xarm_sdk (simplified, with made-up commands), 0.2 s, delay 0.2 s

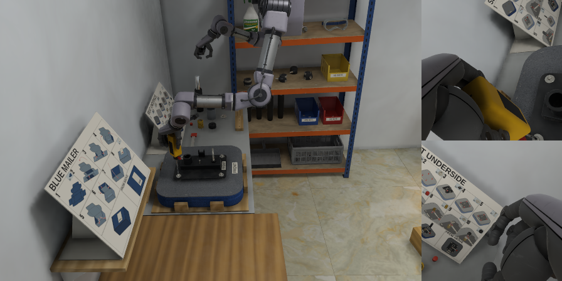R 389 -331 417, 0 0 -100, 100 1 0, 11, tips 15 28 108, 22 64 110, 5 43 74, -11 40 66, -27 38 59. L 491 365 275, 0 -1 -100, -70 71 0, 36, tips 16 -23 124, 23 -73 126, 5 -73 125, -12 -66 122, -32 -67 109. Base. Camera 201 1747 1143, 8 -85 -52, -100 -5 -7
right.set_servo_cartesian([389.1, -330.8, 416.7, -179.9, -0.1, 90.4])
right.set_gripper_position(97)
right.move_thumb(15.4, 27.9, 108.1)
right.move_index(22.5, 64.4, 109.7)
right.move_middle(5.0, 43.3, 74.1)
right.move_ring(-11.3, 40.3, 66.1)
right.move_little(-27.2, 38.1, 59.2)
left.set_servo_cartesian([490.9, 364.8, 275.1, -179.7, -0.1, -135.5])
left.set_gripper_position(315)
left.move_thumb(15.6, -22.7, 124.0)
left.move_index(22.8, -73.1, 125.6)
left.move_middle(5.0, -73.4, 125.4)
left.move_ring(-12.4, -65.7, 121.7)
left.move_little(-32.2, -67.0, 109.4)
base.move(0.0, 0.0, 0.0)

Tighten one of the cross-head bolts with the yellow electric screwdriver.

right.set_servo_cartesian([389.3, -330.5, 416.7, -180.0, -0.2, 90.4])
right.set_gripper_position(101)
right.move_thumb(15.3, 28.0, 108.1)
right.move_index(22.5, 64.3, 109.7)
right.move_middle(5.0, 43.3, 74.2)
right.move_ring(-11.3, 40.3, 66.2)
right.move_little(-27.2, 38.1, 59.3)
left.set_servo_cartesian([491.3, 365.0, 272.9, -179.7, -0.1, -135.4])
left.set_gripper_position(182)
left.move_thumb(20.8, -62.6, 107.1)
left.move_index(20.8, -46.9, 117.4)
left.move_middle(5.0, -58.4, 120.3)
left.move_ring(-12.6, -65.2, 121.7)
left.move_little(-32.6, -66.8, 109.4)
base.move(-0.1, 0.1, 0.0)
